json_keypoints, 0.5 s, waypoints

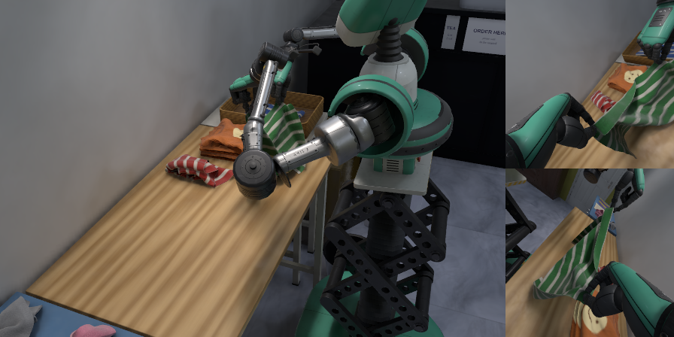R 391 -209 224, 1 0 -100, 22 98 0, 0, tips 16 42 122, 16 56 124, 7 45 63, -10 43 56, -22 42 51. L 394 72 323, 1 0 -100, -92 38 -1, 0, tips 15 -42 123, 16 -55 125, 7 -45 63, -11 -43 56, -22 -41 51. Base. Camera -95 1291 978, 31 -78 -55, -94 -35 -3
{"right": {"points": [390.3, -209.6, 343.9, 389.0, -219.2, 223.9, 393.3, -199.7, 223.9], "thumb": [15.6, 42.1, 122.3], "index": [16.4, 56.1, 123.8], "middle": [6.6, 44.9, 63.0], "ring": [-10.0, 43.3, 55.8], "little": [-21.7, 41.6, 51.3]}, "left": {"points": [392.8, 72.7, 442.9, 384.5, 76.1, 322.8, 403.0, 68.5, 323.0], "thumb": [15.4, -41.8, 122.6], "index": [16.3, -54.7, 124.8], "middle": [6.5, -44.7, 62.8], "ring": [-10.6, -43.2, 56.1], "little": [-22.2, -41.3, 51.4]}, "base": [0.0, 0.0, 0.000]}

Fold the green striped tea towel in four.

{"right": {"points": [398.2, -184.6, 399.1, 395.2, -193.7, 279.1, 401.1, -174.6, 279.2], "thumb": [19.6, 70.9, 107.1], "index": [22.3, 26.9, 107.7], "middle": [6.6, 44.3, 63.2], "ring": [-10.2, 43.6, 55.6], "little": [-21.3, 41.6, 51.3]}, "left": {"points": [398.2, 141.5, 450.1, 389.3, 145.0, 330.0, 408.3, 138.8, 330.1], "thumb": [19.7, -71.3, 106.7], "index": [23.5, -22.9, 106.6], "middle": [6.5, -44.8, 62.7], "ring": [-10.8, -43.5, 55.8], "little": [-21.8, -41.2, 51.4]}}
